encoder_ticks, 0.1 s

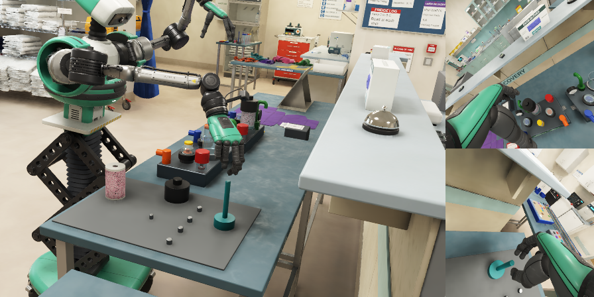R joints 112 51 -112 67 69 -69 68, 646 -446 171, 0 1 -100, 68 -73 0, 26, tips 15 26 124, 24 67 126, 7 67 125, -10 40 66, -21 40 60. L joints 118 60 -61 107 87 -108 44, 426 252 447, 0 0 -100, -100 0 0, 96, tips 15 12 123, 21 -106 124, 4 -106 125, -13 -107 122, -28 -104 102. Torso joints 273. Base. Camera 818 -1459 575, -18 93 -33, 97 21 8
3319,2624,774,2807,2836,1262,2825,26,15,26,124,24,67,126,7,67,125,-10,40,66,-21,40,60,3388,2735,1360,3262,3043,818,2548,96,15,12,123,21,-106,124,4,-106,125,-13,-107,122,-28,-104,102,273,0,0,2048

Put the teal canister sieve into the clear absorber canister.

3320,2620,748,2799,2843,1285,2832,26,15,26,124,24,66,125,7,66,125,-10,40,67,-21,39,59,3389,2734,1360,3261,3043,816,2548,96,15,12,123,21,-106,124,4,-106,125,-13,-107,122,-28,-104,102,272,0,0,2048
